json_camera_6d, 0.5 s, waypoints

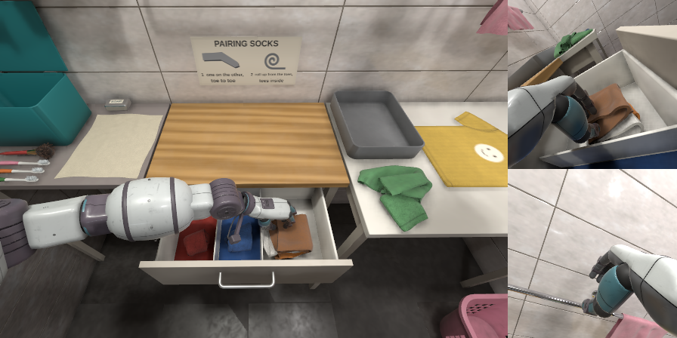R 452 -512 372, -10 11 99, 17 -98 13, 52, tips 22 22 153, 30 94 155, 6 94 154. L 82 183 749, 20 56 80, -95 30 3, 21, tips 22 -37 152, 30 -79 154, 6 -79 154. Base. Head 0 52. Camera 1403, 0 -62 -79
{"right": {"position": [0.452, -0.512, 0.372], "rotation": [-0.981, -0.176, -0.081, 0.165, -0.978, 0.128], "gripper": 0.052, "thumb": [0.022, 0.022, 0.153], "index": [0.030, 0.094, 0.155], "middle": [0.006, 0.094, 0.154]}, "left": {"position": [0.082, 0.183, 0.749], "rotation": [0.225, 0.769, -0.598, -0.953, 0.302, 0.031], "gripper": 0.021, "thumb": [0.022, -0.037, 0.152], "index": [0.030, -0.079, 0.154], "middle": [0.006, -0.079, 0.154]}, "base": [0.000, 0.000, 0.000], "head": [0.001, 0.906]}

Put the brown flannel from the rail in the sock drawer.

{"right": {"position": [0.451, -0.512, 0.372], "rotation": [-0.981, -0.176, -0.082, 0.165, -0.978, 0.128], "gripper": 0.053, "thumb": [0.022, 0.021, 0.153], "index": [0.030, 0.094, 0.155], "middle": [0.006, 0.094, 0.154]}, "left": {"position": [0.082, 0.183, 0.749], "rotation": [0.092, 0.785, -0.612, -0.973, 0.201, 0.111], "gripper": 0.009, "thumb": [0.022, -0.044, 0.151], "index": [0.030, -0.074, 0.153], "middle": [0.006, -0.076, 0.153]}, "base": [0.000, 0.000, 0.000], "head": [0.000, 0.906]}
